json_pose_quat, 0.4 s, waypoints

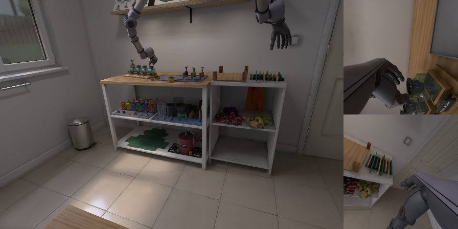R 354 -517 1131, 0 0 -100, 100 0 0, 96, tips 15 -12 123, 26 105 124, 5 106 125, -16 106 122, -40 102 103. L 183 617 992, -2 75 -66, -98 -14 -14, 32, tips 15 -23 125, 23 -70 125, 5 -70 125, -11 -40 66, -27 -38 59. Base. Camera -876 -1040 1206, 57 73 -37, 78 -63 -6
{"right": {"position": [0.354, -0.517, 1.131], "rotation": [0.000, -0.707, -0.707, 0.000], "gripper": 0.096, "thumb": [0.015, -0.012, 0.123], "index": [0.026, 0.105, 0.124], "middle": [0.005, 0.106, 0.125], "ring": [-0.016, 0.106, 0.122], "little": [-0.040, 0.102, 0.103]}, "left": {"position": [0.183, 0.617, 0.992], "rotation": [0.314, -0.707, 0.575, 0.267], "gripper": 0.032, "thumb": [0.015, -0.023, 0.125], "index": [0.023, -0.070, 0.125], "middle": [0.005, -0.070, 0.125], "ring": [-0.011, -0.040, 0.066], "little": [-0.027, -0.038, 0.059]}, "base": [0.000, 0.000, 0.000]}

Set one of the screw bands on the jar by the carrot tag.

{"left": {"position": [0.179, 0.577, 0.994], "rotation": [0.209, -0.717, 0.626, 0.223], "gripper": 0.057, "thumb": [0.015, -0.010, 0.125], "index": [0.024, -0.084, 0.125], "middle": [0.005, -0.084, 0.125]}}
